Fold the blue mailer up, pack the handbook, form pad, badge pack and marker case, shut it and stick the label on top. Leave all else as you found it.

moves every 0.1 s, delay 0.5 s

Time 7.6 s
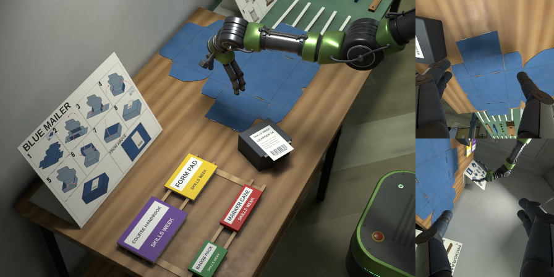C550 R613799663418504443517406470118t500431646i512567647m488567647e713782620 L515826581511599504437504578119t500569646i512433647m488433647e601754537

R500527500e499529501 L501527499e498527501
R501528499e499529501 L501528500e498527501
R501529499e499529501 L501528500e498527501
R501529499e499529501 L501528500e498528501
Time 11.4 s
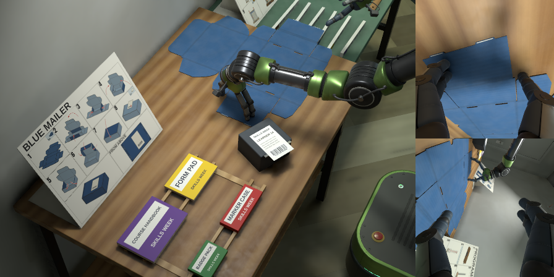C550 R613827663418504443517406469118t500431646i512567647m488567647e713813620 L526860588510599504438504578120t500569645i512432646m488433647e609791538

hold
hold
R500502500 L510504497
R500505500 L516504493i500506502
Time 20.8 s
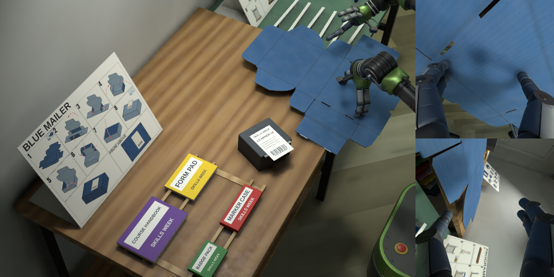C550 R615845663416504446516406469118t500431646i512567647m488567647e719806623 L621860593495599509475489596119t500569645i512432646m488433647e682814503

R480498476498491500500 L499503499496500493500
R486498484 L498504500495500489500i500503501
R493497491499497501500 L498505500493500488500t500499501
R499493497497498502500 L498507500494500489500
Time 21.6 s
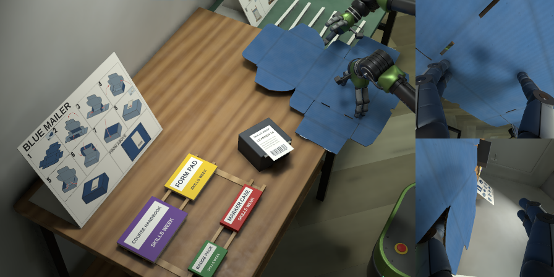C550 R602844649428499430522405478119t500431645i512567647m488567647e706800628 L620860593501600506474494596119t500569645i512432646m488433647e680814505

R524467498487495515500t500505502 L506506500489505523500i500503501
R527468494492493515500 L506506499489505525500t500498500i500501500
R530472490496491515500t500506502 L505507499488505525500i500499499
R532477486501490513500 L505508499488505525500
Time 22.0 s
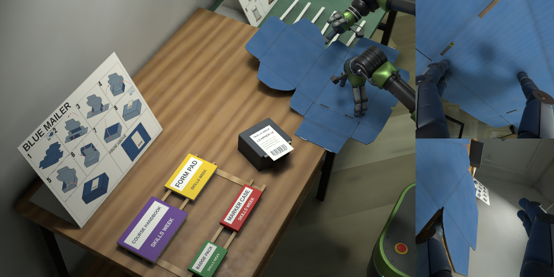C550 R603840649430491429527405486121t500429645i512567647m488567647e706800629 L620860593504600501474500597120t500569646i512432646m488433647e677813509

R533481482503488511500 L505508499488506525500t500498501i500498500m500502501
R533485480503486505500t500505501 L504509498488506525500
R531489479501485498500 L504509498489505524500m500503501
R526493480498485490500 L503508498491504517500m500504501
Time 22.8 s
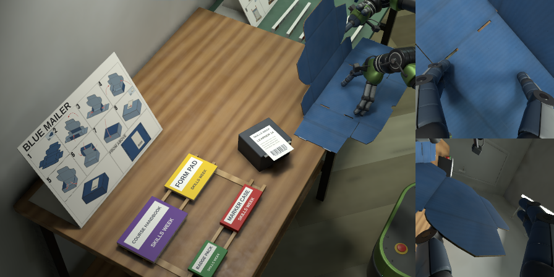C550 R622824642450468419550413503117t500433646i512567647m488567647e714804626 L621860594450585487481504598121t500569645i512432647m488430646e683814503

R504504488502495485500t500499500 Lm500507502
R501501495500498495500t500498499 Lm500508502
R499498503499500505500t500497499
R497496509498503513500t500497499 Lm500508502
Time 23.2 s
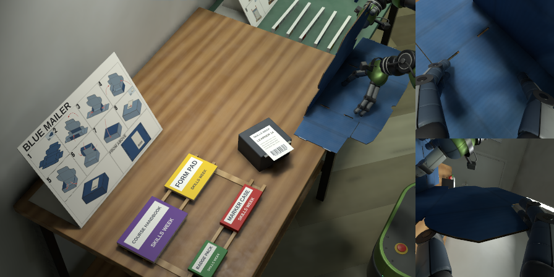C550 R627823637455473415535407511115t500435646i512567647m488567647e715805624 L621859594442580486482504598121t500569645i512432647m488429646e683814502

R494496513498506518500t500497499
R492497513500508520500t500497499 Lm500509503
R488499514502510519500t500497499
R481502517503513516500
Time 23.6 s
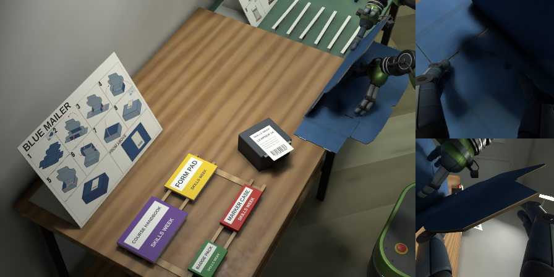C550 R628824634456480413522403511116t500434646i512567647m488567647e715805623 L621859594442580486482505598120t500569645i512432647m488431646e683814502

R474506520501516511500 Lt500497502
R467512522499517503500 Lm500509502
R464516521497516495500 Lt500497501m500509502
R466519518497513489500 Lm500505501
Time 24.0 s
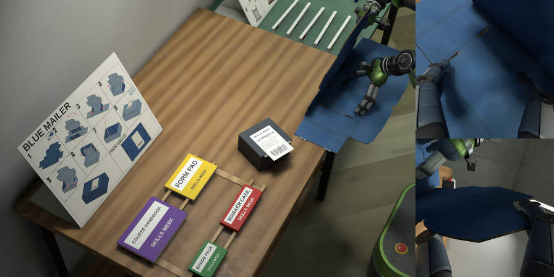C550 R626823638455471416542410509118t500431645i512567647m488567647e715805625 L621859594442580485482505598120t500569645i512432647m488431646e683814502

R471519514498510488500t500501500 Lt500495501i500503501
R481514508499507491500 Lt500492502i500507502m500507502
Li500506501m500507502
R496503501 Lt500494502i500503501m500506502
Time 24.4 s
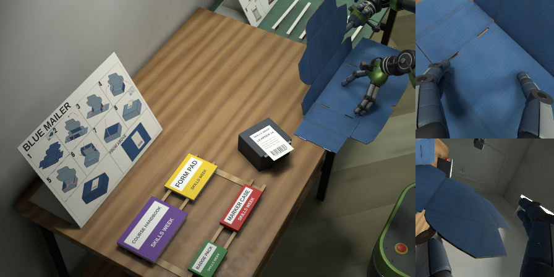C550 R617826645445467424549413502120t500430645i512567647m488567647e712803627 L621859594442580486482505598119t500569646i512432647m488432647e683814502

Lt500495501i500500499
Lt500497501i500498499m500504501
Lt500498501i500497499
Lt500498501m500503501
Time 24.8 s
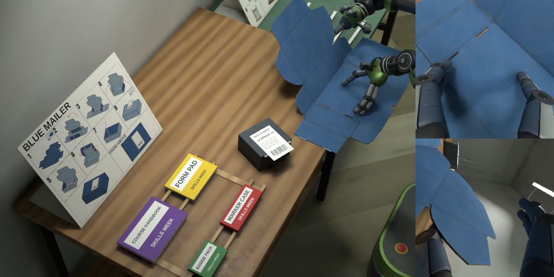C550 R610830649436471429541409500119t500431645i512567647m488567647e709801630 L621859594442580486482505598117t500568646i512436648m488431646e683814502

hold
R499500500 Lt500499500
Li500498499m500502500
hold
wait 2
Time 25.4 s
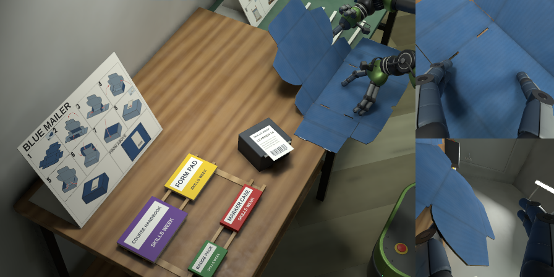C550 R609831649434472430540408499119t500431645i512567647m488567647e709801630 L621859594442580486482505598117t500568646i512435647m488432646e683814502

L500497496498499498500m500501501
L497487493501498496500
L489482482506492489500t500499501
L482481470511487482500i500499500
L477485458514483476500t500501500
L474490453515480473500
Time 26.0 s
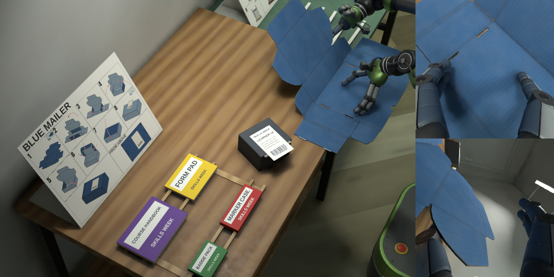C550 R609831649434472430540408499119t500431645i512567647m488567647e708800630 L621859594442580486482505598119t500568645i512433646m488432646e683814502

Rt500501501 L473492451515479472500
L472493451515479472500
L471495450516479472500
L468498451516480473500
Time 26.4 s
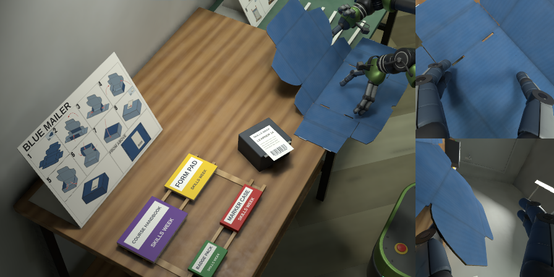C550 R608831649434472430540408499119t500431645i512567647m488567647e709801630 L618856590450585486477502597118t500568646i512433646m488433647e684814501

L463504454514482475500
L459510459512484478500
L459514466510486482500
L464515473508489486500
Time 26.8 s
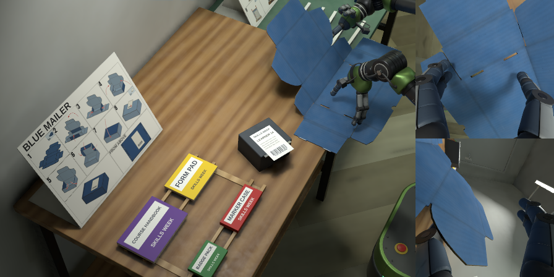C550 R609831649434472430540408499119t500431645i512567647m488567647e709800630 L611854576480598493456498590119t500569646i512432646m488433647e685814499

L474516480506492490500
R502498498 L483517487503495493500
R508494497500499502500 L492518493
R515490495500497505500 L496518497
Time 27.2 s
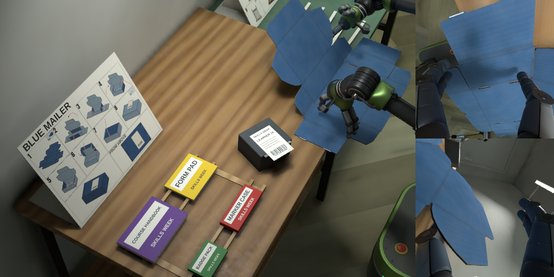C550 R609831649434472430540408499118t500432646i512567647m488567647e709800630 L599855561511599509437500578119t500569646i512432646m488433647e678814503

R523485491501493509500 L499518497
R529482486503490511500 Li500502501
R533482480504486509500
R535485476504484504500 Li500504502
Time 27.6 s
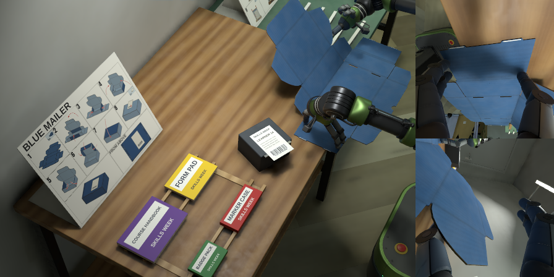C550 R608831649434472430540408499118t500432646i512567647m488567647e709801629 L590860555521596517431503572119t500569646i512432646m488433647e672813505

R530489477501483495500t500500499
R524494479498485487500 Li500505503
R516498482497487481500 Li500506503
R511502483498490478500t500501500 Lt500502500i500507503
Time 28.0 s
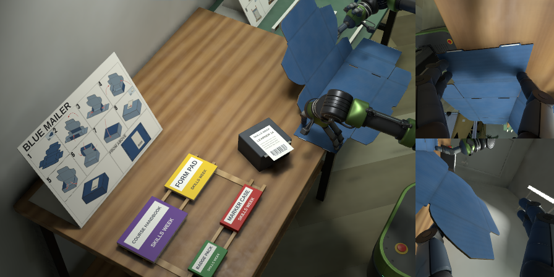C550 R615827647440468426546411501118t500431646i512567647m488567647e711802628 L590860555521596518430502572119t500568646i512430645m488433647e671813505

R506505482502492477500 L503516496500500499500
R502508480507493477500 L503516496i500510504
R497510479512494479500 Li500511504
R493511477515495481500 Li500512504
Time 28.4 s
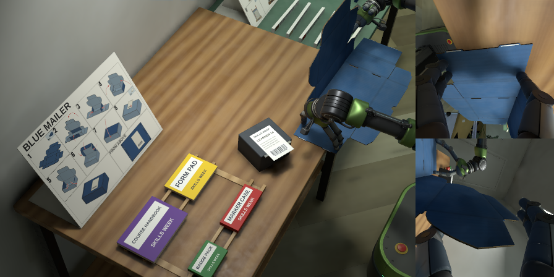C550 R625823640453470417545411506119t500431645i512567647m488567647e715805625 L590860555521596518430502572119t500567646i512429645m488433647e671813505

R491512476518495484500
R490513475520496485500t500498500 Lt500501500i500513504
R491514474522497487500t500497500 Li500514504
R492515473522498487500
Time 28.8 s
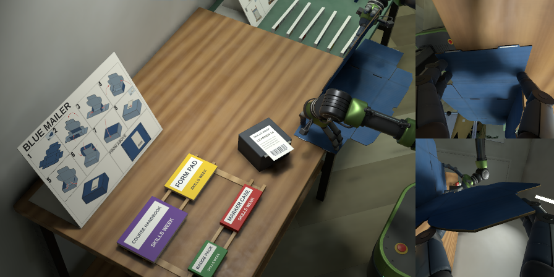C550 R628824635455481413523403509117t500433645i512567647m488567647e716806623 L589860555522596517430503572121t500568646i512428645m488433647e670813505

R495517472522499489500t500495500 Li500515504
R497517472521500490500t500495499 Lt500501500i500515504
R500517476517502493500 Li500516504
R502517479512503495500t500495498
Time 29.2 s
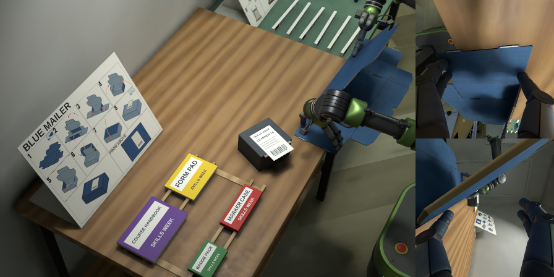C550 R626829627459508409502401490116t500434646i512567647m488567647e714806619 L589860555522596517430503572121t500569646i512429646m488433647e670813505

R503515484 Li500517504
R502512488502501497500t500491497 Lt500500499i500518504
Rt500489497
Rt500487496 Lt500499500i500519505
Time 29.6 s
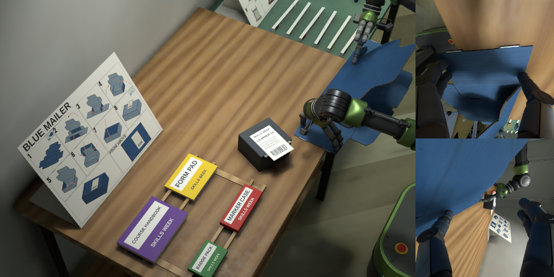C550 R625834620462534414491406467116t500434647i512567647m488567647e715808613 L589860555522596516431504572121t500569645i512429646m488433647e670813506

R501508493t500486496
Rt500484495 Li500520505
Rt500483495 Li500521505
Rt500483494 Lt500498502
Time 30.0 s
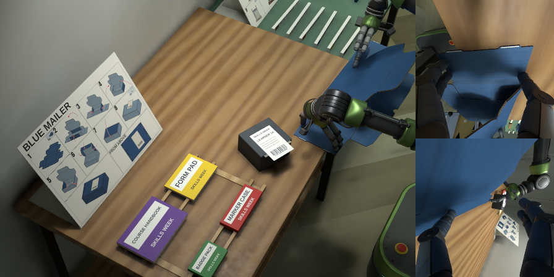C550 R625836617461544419488410457112t500438647i512567647m488567647e717809610 L589860555522596516432504573121t500570645i512430645m488433647e670813506

Rt500482494 Li500522505
Rt500482493
Rt500481493 Li500523506
Lt500497501i500523505
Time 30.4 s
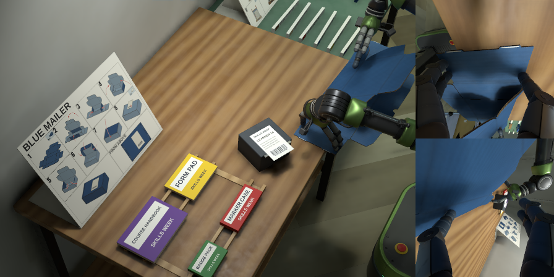C550 R625837616461545420488411456113t500437647i512567647m488567647e717809610 L589860555522596516432504573121t500570644i512430645m488433647e670813506

Rt500481492 Li500524505
Rt500481492 Lt500496501i500524505
Rt500480492
Rt500480492 Lt500496502i500525505
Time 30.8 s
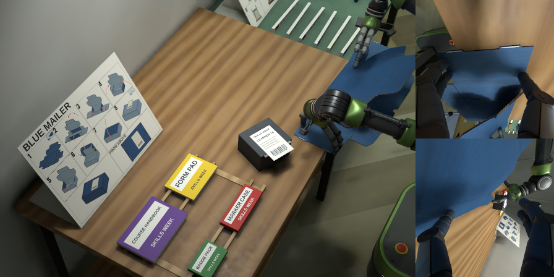C550 R625836616461545419488411457115t500435647i512567647m488567647e717809610 L589860555522596516431504573121t500570645i512430646m488433647e670813506

hold
Rt500480492 Lt500495502i500526505
hold
Rt500480491 Li500527505
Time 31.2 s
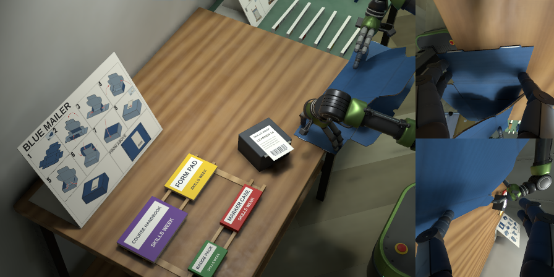C550 R625836616461544419487411457116t500434646i512567647m488567647e717809610 L589860555522596516432504573121t500570645i512430646m488433647e670813506

Rt500480491 Lt500494502
R501507499497500499500 Li500528505
R503500502493501501500t500480492
R505494506488501503500t500480492 Li500529505
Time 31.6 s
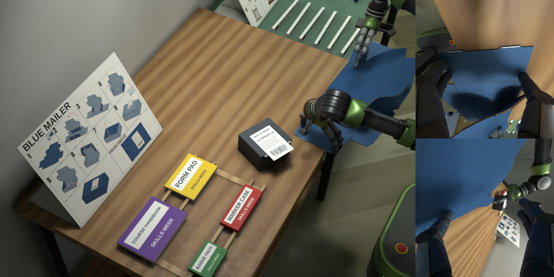C550 R625836616461544419487410457117t500433646i512567647m488567647e717809610 L589860555522596516432504573121t500570645i512430646m488433647e670813506

R506489514482501505500
R506487521478501507500 Lt500493502
R506486525477501509500t500488494 Li500530505
R507486526476502511500t500494497
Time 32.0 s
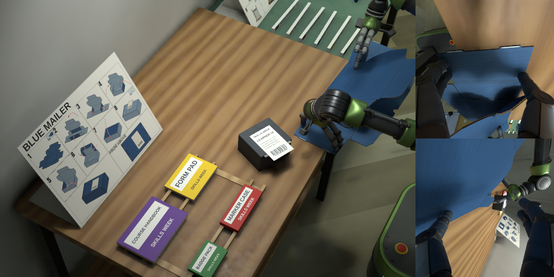C550 R625836615461544419487410458118t500432645i512567647m488567647e717809610 L589860555522596516431504573121t500570645i512430646m488433647e670813506

R508486526477503512500t500499499 Lt500493502i500531505
R509486525478504514500t500504502 Li500532505
R508487524480504516500t500507503
R506488522482505518500t500509504 Lt500492502i500533505
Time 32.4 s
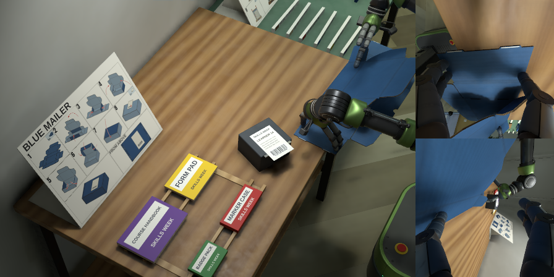C550 R627833618459530414493405471126t500421642i512567647m488567647e718809612 L589860555522596516431504573121t500570645i512430646m488433647e670813506

R502490520486505520500t500509503
R499492519491506522500t500508503 Li500534505
R494494517496507523500t500507502 Lt500492503
R489497516501509522500t500506502 Li500535505
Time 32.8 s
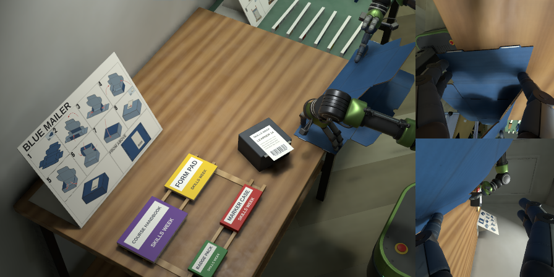C550 R629828626455503411505400494126t500417640i512567647m488567647e718808616 L589860555522596516431504573121t500569645i512430646m488433647e670813506

R482501518503512520500 Lt500491503
R476504523503515516500t500502501 Li500536505
R475506534502514510500t500499500
R479508545502511503500
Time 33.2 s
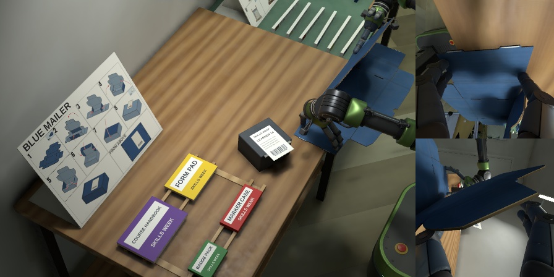C550 R631824633453479414526404510122t500427644i512567647m488567647e719808619 L589860555522596516431504573121t500569645i512430646m488433647e670813506

R491513550503508494500 Lt500490503i500537505
R505520548505507486500
R514523542506506481500 Li500538505
R517522534507506481500
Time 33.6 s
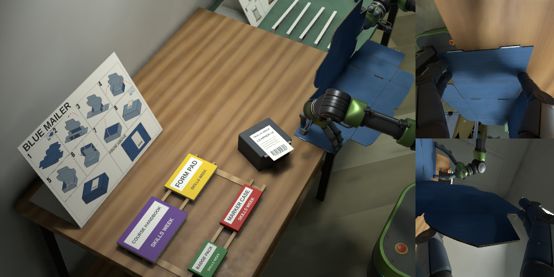C550 R627823639450469419548412504117t500433646i512567647m488567647e719807621 L589860555522596516431504572121t500570645i512430646m488433647e670813506

R513516523505504486500 Lt500490503i500539505
Li500540504
hold
Lt500489503
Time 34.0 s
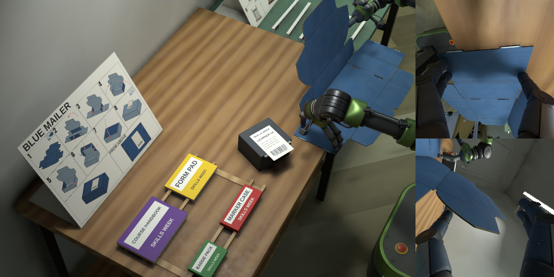C550 R623827653441472424547412497118t500432646i512567647m488567647e715803630 L589860555522596516431504572121t500569645i512430646m488433647e670813506

Li500541504
hold
Li500542504
hold
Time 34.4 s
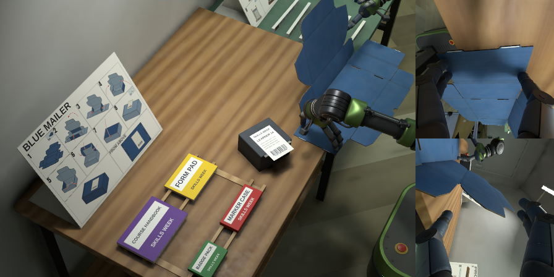C550 R628833662434486426531405490118t500432646i512567647m488567647e717802632 L589860555522596516431504572121t500569645i512430646m488433647e670813506

R497501499 Li500543504
R496501498 Lt500488504
Lt500488503i500544503
hold
Li500544503
Li500544503
Lt500487504i500544503
hold
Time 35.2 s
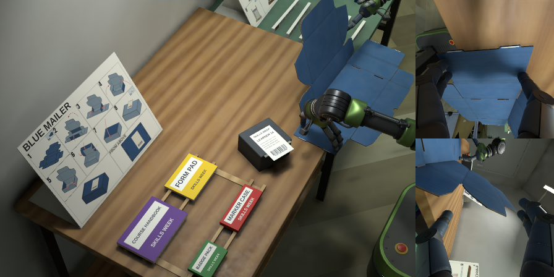C550 R628833662434487426530405490118t500432646i512567647m488567647e717802632 L589860555522596516431504572121t500569645i512430646m488433647e670813506

R497500500 L502516499501498500500i500545503
R494500502500499500500 L503516500501496500500
R490500503500498500500 L504516501501494500500t500487503
R487501504500497500500 L505517501501492500500t500487503
R486501505500496499500 L506517502501491500500i500544502
R487501505501496499500 L508517502501490500500
R487500505501496499500 L508517503502490500500i500541502
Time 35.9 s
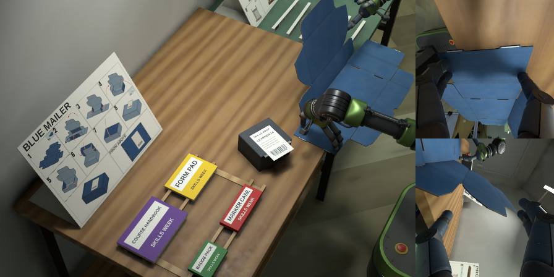C550 R628833662434487426530405490118t500432646i512567647m488567647e716802633 L589860555522596516431504572120t500569646i512432646m488433647e670813506

R487500505501497500500 L508517502502491500500
R489499504500497500500 L508518502i500537502
R492500502 Li500535502
Lt500489503i500533503
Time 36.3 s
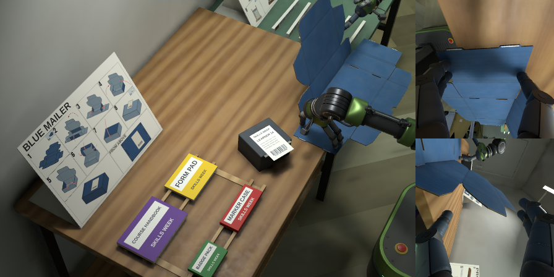C550 R624833664436486424531405491118t500432646i512567647m488567647e712798638 L589860555521596516427505568117t500568646i512436647m488433647e671813505

R498500500 L507518501503496501500i500532503
Li500530503
Li500529503
Lt500490503i500528504
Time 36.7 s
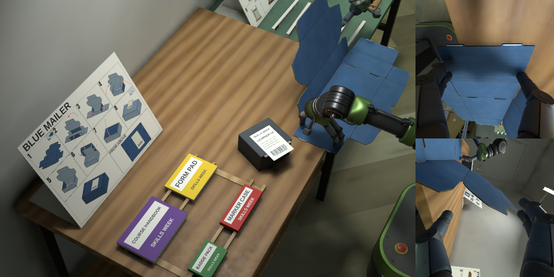C550 R621833665439487422531405492118t500432646i512567647m488567647e708794642 L590860556520596517423505563114t500568646i512439648m488433647e672813505

Lt500491502i500527504
Li500526504
R501500500 Li500524504
Lt500492502i500523504
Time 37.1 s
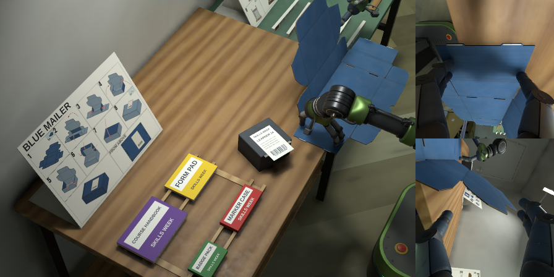C550 R620833665440487421531405492118t500432646i512567647m488567647e706792643 L590860556520597517422505562114t500567646i512439648m488433647e672813505

Lt500493502i500522504
Li500521504
Lt500494502i500520504
Li500519504
Lt500495501i500517503
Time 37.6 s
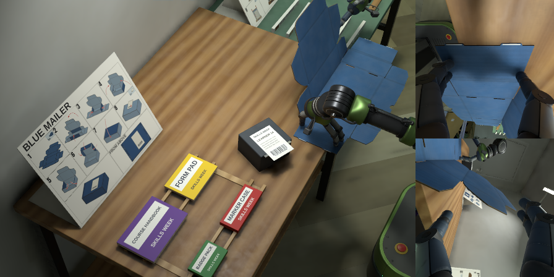C550 R620833666439487422531405492118t500432646i512567647m488567647e707792643 L589860556520597517422505562114t500566646i512439648m488433647e672813505

R500500498 Li500516503
R499507492501501499500 Li500515503
R499516485501502497500 Lt500496501i500514503
R500526477502502496500 Li500513503
R504532473 Lt500497501i500512502
R516529478502499501500 Li500511502
R529520485501496506500 Lt500498501i500510502
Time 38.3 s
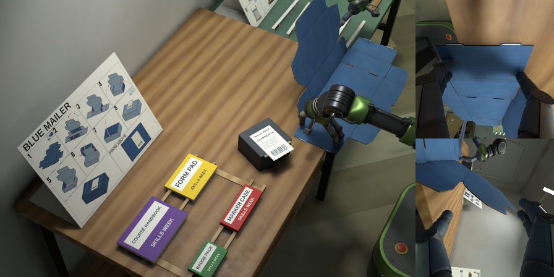C550 R621833666439487422531405492118t500432646i512567647m488567647e707793643 L589860556520597517422505562114t500566646i512438648m488433647e672813505

R537507488500492507500 Li500509503
R540497486499488504500 Lt500498501i500507503
R533488477500486497500 Lt500498501i500506503
R524484468500485489500 Lt500499501i500505503
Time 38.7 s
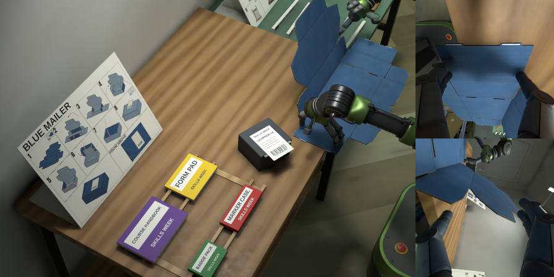C550 R621841659438490422528404490118t500432646i512567647m488567647e710797637 L589860556520597517422505562114t500566646i512438648m488433647e672813505

R512483460501488484500
R502484455501492483500 Lt500500501i500504502
R493488453501498486500 Lt500501500i500503502
R486493453501503490500 Li500502502
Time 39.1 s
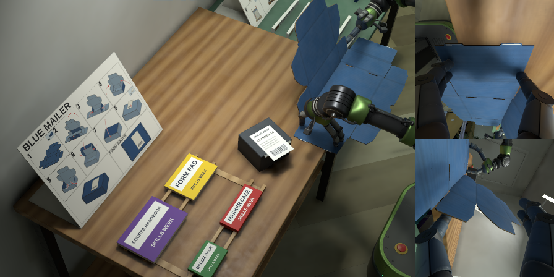C550 R632843655445487418534406492118t500432646i512567647m488567647e715801634 L589860556520597517422505562114t500567646i512438647m488433647e672813505

R479498456501508495500t500501500 L508518499502498500500i500501502
R474502459501511499500 Lt500502499i500500501
R470506467501514501500 Li500499501
R470508474500514503500 Lt500503499i500498500
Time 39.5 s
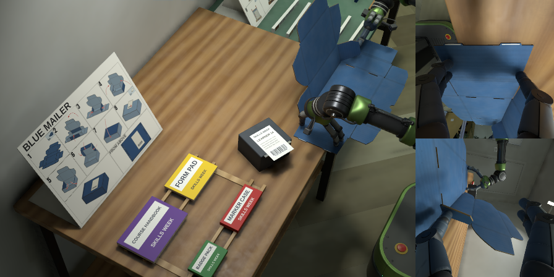C550 R636839645453494412522403495119t500431645i512567647m488567647e717805627 L589860556520597517422505562114t500566647i512437648m488433647e672813505

R473509483500513503500
R477508490500510502500 Lt500503499i500496500
R485505495500507501500 Lt500504499
Li500495500
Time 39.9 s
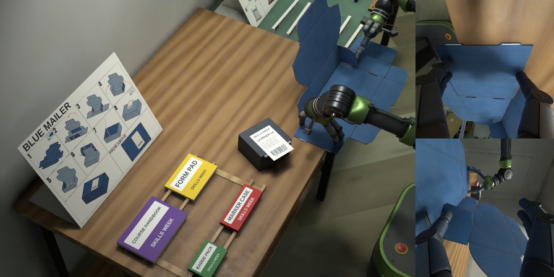C550 R630838631448500415513401492119t500431645i512567647m488567647e721809616 L589860556520597517422505562114t500566646i512437648m488433647e672813505

R505498501500499500500t500500501 Li500494499
R517494505500493499500 Li500493499
R529491515499487498500 Lt500505499i500492499
R536489526499483497500 L508516499i500492499
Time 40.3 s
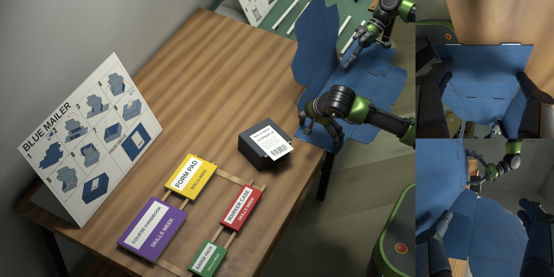C550 R621841625436499423514402490118t500432645i512567647m488567647e723811611 L589860556520597517421505562115t500567646i512437648m488433647e672813505

R536492538499483498500 L506508499501500500500t500505499i500492499
R532495544499484500500 L503497499500501500500i500493499
R522498537t500500499 L504488500499505501500
L507480500498510503500i500501500
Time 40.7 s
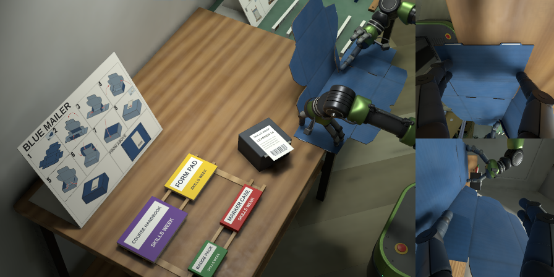C550 R621840625436499423514402490118t500432646i512567647m488567647e724811611 L590860556520596518421505561115t500567646i512436647m488433647e673813505

R507499509500497501500 L515479500498515506500t500499500i500504501
L523483499498518508500t500497501i500505501
L528489499498519510500
L528493499498519510500i500502500
